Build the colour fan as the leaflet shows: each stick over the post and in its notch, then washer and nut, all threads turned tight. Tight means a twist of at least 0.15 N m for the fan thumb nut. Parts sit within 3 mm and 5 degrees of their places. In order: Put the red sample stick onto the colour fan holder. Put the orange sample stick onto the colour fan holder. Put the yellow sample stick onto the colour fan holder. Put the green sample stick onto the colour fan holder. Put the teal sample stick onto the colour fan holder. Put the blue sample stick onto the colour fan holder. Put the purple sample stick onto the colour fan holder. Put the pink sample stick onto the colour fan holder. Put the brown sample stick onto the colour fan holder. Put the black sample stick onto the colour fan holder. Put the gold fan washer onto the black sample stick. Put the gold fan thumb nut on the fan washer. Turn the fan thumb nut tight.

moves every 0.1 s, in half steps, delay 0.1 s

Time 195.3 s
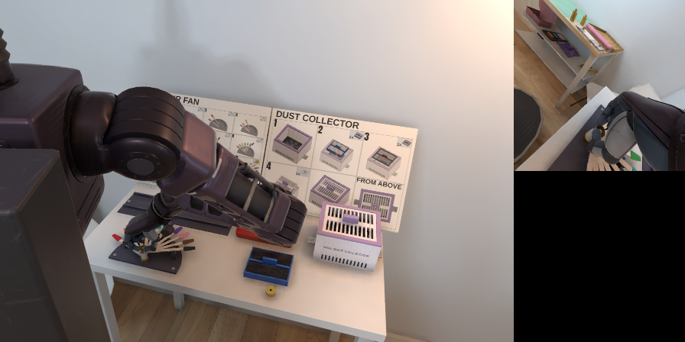C534 R436676418498600498400498508003t515526590i515547592m506537557r492534551l483532546e513617384

R498506498
hold
hold
hold
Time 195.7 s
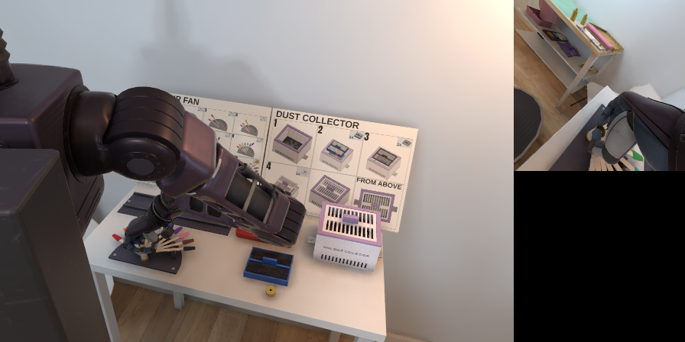C534 R436677418498600498400498508003t514526590i515547592m506537557r492534551l483532546e513618384

R498502500
R500506500
R500506500
R498504500
hold
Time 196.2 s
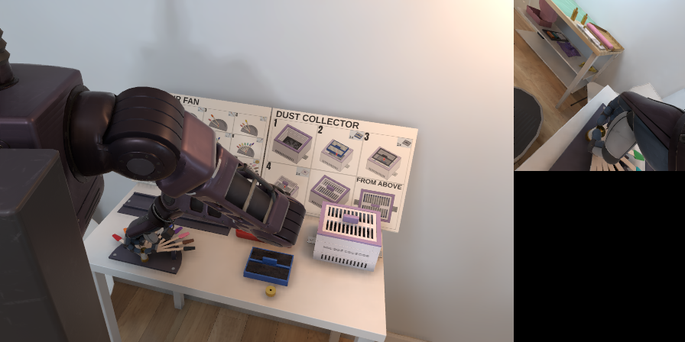C534 R436677418498600498400498508003t514526590i515547592m506537557r492534551l483532546e513618384

hold
R498500498
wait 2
Rt500501500i500499500
Rt499500500i500499500
